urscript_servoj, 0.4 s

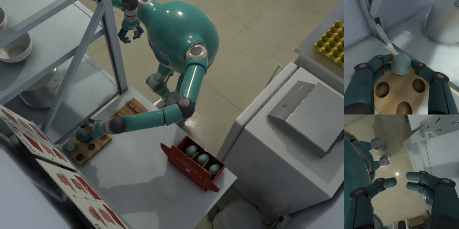R joints 150 58 -59 125 -48 100 -57, 283 -63 199, 8 0 -100, 97 -25 8, 18, tips 0 -18 130, 12 16 130, -12 17 130. L joints 119 67 -84 72 -54 37 -120, 754 138 84, 52 -62 -58, -76 -65 2, 36, tips 0 26 145, 12 -25 147, -12 -28 147. Torso joints 331. Base. Camera 843 804 1376, -33 -31 -89, -74 67 4
servoj([2.6122, 1.0045, -1.0311, 2.1821, -0.8423, 1.7409, -0.9955]) # right
rq_move(219) # right
set_thumb([0.000, -0.018, 0.130]) # right
set_index([0.012, 0.016, 0.130]) # right
set_middle([-0.012, 0.017, 0.130]) # right
servoj([2.0772, 1.1614, -1.4684, 1.2566, -0.9387, 0.6404, -2.1027]) # left
rq_move(182) # left
set_thumb([0.000, 0.026, 0.145]) # left
set_index([0.012, -0.025, 0.147]) # left
set_middle([-0.012, -0.028, 0.147]) # left
set_torso([0.331])
set_base([0.000, 0.000, 0.0000])

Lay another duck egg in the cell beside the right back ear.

set_index([0.012, 0.017, 0.130]) # right
servoj([2.2983, 1.4019, -1.6748, 1.5634, -1.0391, 0.6322, -1.2902]) # left
rq_move(212) # left
set_thumb([0.000, 0.014, 0.142]) # left
set_index([0.012, -0.018, 0.144]) # left
set_middle([-0.012, -0.018, 0.145]) # left
